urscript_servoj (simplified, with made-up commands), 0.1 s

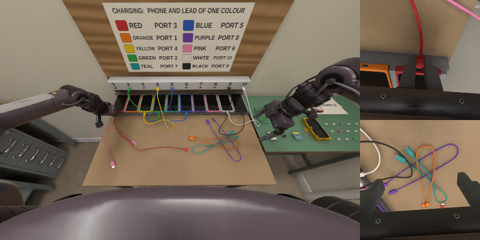R joints 115 83 -114 110 -81 15 35, 410 -359 177, 3 25 -97, -99 12 0, 110. L joints 89 64 -114 87 -44 -8 112, 575 399 50, 39 1 -92, -1 100 0, 11. Torso joints 739. Base. Head 0 55. Camera 127 0 639, 57 0 -82, 0 -100 0
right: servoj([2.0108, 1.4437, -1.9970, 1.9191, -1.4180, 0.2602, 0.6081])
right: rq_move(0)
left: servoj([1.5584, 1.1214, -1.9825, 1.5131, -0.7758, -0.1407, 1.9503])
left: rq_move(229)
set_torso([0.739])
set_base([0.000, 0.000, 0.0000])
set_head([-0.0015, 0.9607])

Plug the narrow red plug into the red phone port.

right: servoj([2.0123, 1.4432, -1.9957, 1.9189, -1.4204, 0.2615, 0.6084])
left: servoj([1.5844, 1.1023, -2.0179, 1.4974, -0.7666, -0.1252, 1.9620])
left: rq_move(255)
set_torso([0.738])
set_base([0.000, 0.000, -0.0003])
